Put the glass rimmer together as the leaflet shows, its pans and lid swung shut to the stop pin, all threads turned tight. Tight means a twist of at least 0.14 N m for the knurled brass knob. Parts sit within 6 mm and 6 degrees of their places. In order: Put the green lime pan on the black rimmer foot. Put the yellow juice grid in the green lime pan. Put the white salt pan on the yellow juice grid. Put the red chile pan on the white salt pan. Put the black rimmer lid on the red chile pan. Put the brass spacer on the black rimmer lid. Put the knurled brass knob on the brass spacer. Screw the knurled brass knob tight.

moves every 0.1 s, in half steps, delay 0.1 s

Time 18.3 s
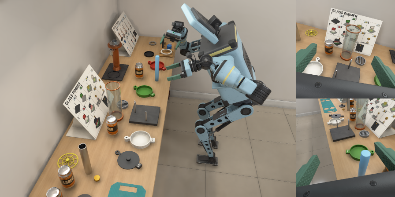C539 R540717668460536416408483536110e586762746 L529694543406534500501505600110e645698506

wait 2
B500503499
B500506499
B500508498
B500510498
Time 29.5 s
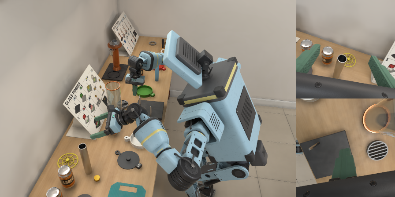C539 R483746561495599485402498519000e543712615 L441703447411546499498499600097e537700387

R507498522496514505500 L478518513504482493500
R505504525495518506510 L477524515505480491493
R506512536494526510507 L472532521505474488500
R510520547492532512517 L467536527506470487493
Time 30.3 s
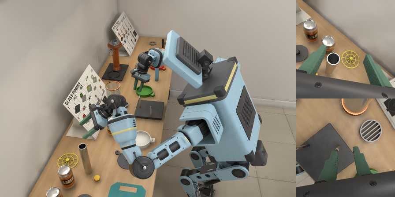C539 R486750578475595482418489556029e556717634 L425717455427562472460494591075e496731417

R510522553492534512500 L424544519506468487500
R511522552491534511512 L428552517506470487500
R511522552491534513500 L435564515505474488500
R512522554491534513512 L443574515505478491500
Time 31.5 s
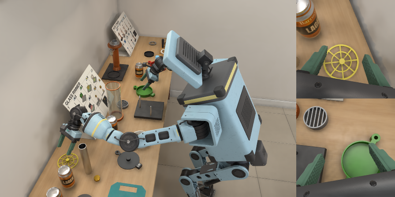C539 R494764613441581499485491598088e588732655 L392764463461578452422500563070e482737457

R514522554492534512500
R513520553492534512500 L498502499
R512518547494530510500
R510516540495524509500e529504506
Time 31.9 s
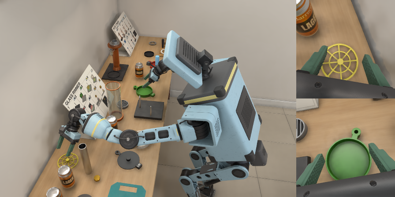C539 R496769624435575510511497599088e597737657 L391766463462579451421500562070e482736460

R507510529495516506500
R504506517497510503500
R502504507
R500502500500502500500
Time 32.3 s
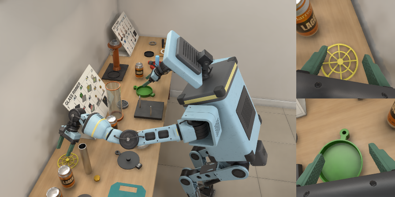C539 R498771630433573515522500598088e602737658 L391766463462579451421500562070e482736460

hold
hold
R493502502
R483506504500500500482
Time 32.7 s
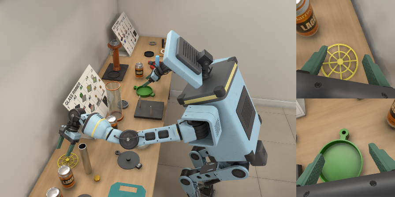C539 R498771629433573516523500597088e602738658 L391766463462579452421500562070e482736460

R469512508
R458518509500498500471
R450520510
R446522512500500500484
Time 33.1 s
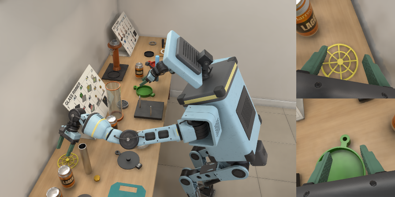C539 R490774631433573515522500598053e597739656 L391766463462579451421500562070e482736460

R451522511
R460524510
R471526507
R480528504
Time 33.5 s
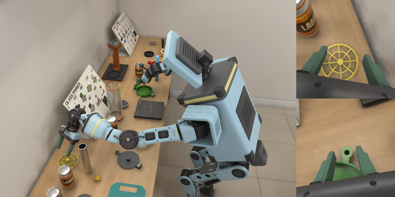C539 R480780633434573515522500598040e589742653 L391766463462579451421500562070e482736460

R487526502e495506496
R490524502e495504496
R493518502
R496512502
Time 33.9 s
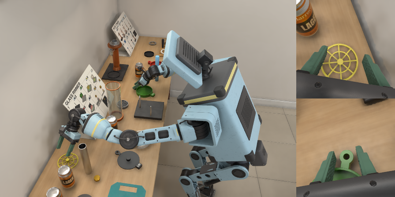C539 R478785634433573515522500598040e587744651 L391766463462579452421500562070e482736460

hold
hold
R500500500500500500460
hold
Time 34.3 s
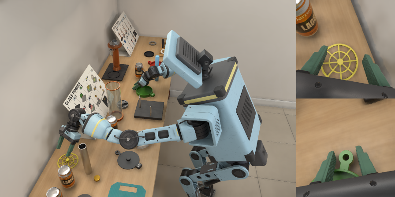C539 R477786634433573515522500598040e587745651 L391766463462579451421500562070e482736460

hold
hold
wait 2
R500490497
R501478496500498500500
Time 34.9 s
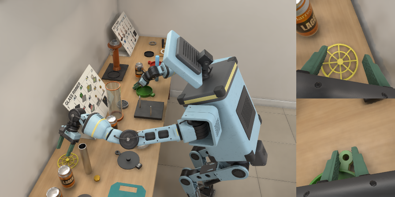C539 R477786634433573515522500598025e587745651 L391766463462579452421500562070e482736460

R504462485500496500500
R508452472500494500500 L500500500
R513446454500490500500
R519446437500486500500
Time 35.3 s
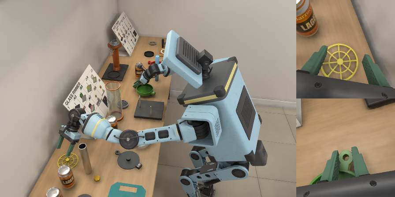C539 R478779631433573513519500598025e587742652 L391766463462579451421500562070e482736460

R523448423498482499500
R525452411498480499500e486476501
R526456407500478497500
R525456409501478498500
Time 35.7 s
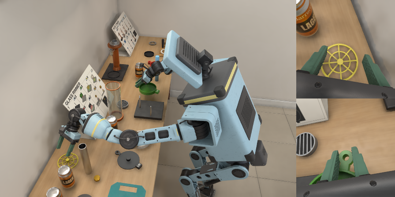C539 R483768615432573505507500600025e585738652 L391766463462579451421500562070e482736460

R527456410498480499500
R528456408498480499500
R528456408500478500500
R527462410500478497500
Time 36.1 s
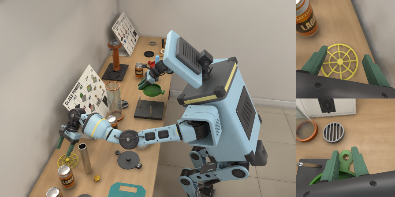C539 R489758595432573494492500600025e580735651 L391766463462579451421500562070e482736460

R523470420500482497500
R519480435500486500500e470484485
R515488452500488500500e478488486
R509494468
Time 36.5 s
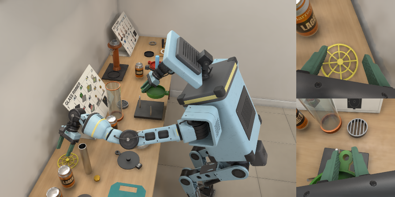C539 R494751578434573485478500598025e573732647 L391766463462579451421500562070e482736460

R504498485498496499500
R501500496
hold
hold
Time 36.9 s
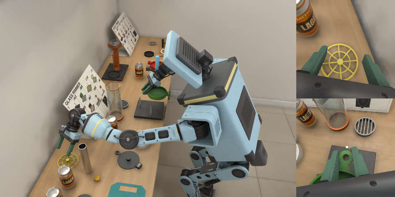C539 R495750574435574482474500597025e571732646 L391766463462579451421500562070e482736460

R491502498
R481504497
R471508494
R464512493
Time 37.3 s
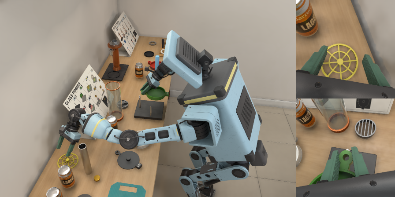C539 R493751573435574482474501597025e570732645 L391766463462579451421500562070e482736460

R471514494
R484516497
R496518499
R500518500
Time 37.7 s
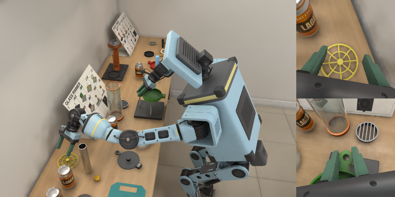C539 R488754572435574482474501597025e567734642 L391766463462579451421500562070e482736460

R502516501
R500516500
R500514500
R500508500
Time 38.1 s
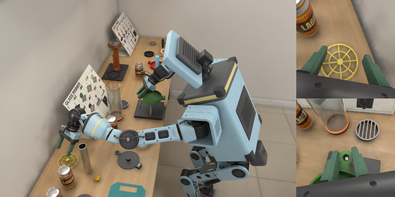C539 R488758572435574482474501597025e568736642 L391766463462579452421500562070e482736460

hold
R500500500
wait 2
R500510500
R500522500
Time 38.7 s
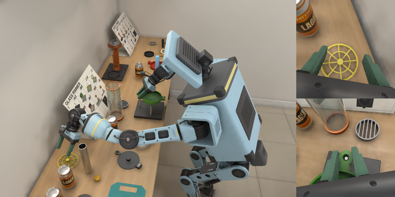C539 R488759572435574482474501597025e568737642 L391766463462579452421500562070e482736460

R502540501
R502554501e512524502
R500564500e511528499
R500564500e513530498
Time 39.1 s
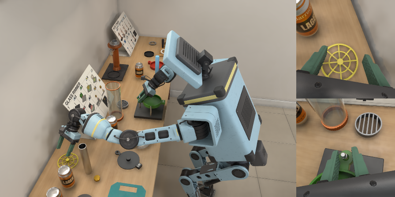C539 R488769572435574482474501597025e569741642 L391766463462579452421500562070e482736460

R500554500500502500500
R500540503500504500500
R500524503500506500500
R500510500500506500500
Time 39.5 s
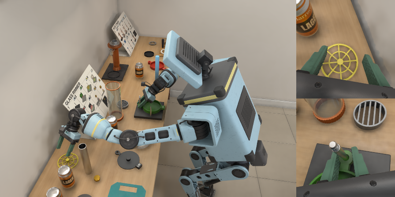C539 R488779572434574483476501597025e572747641 L391766463462579452421500562070e482736460

R500504500501506498500
R500502500
R500502500500502500500
hold
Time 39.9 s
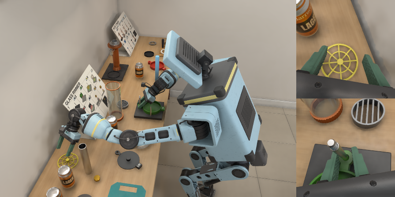C539 R488780573434574486480500598024e571748640 L391766463462579452421500562070e482736460

hold
R500502500500500500514
hold
hold
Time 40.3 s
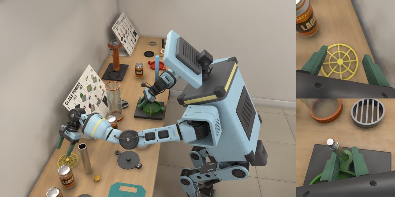C539 R488780573434573486480501598033e572748641 L391766463462579452421500562070e482736460

hold
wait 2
R500486500 L502504501
R500470500 L505508504
R500448500 L506514505
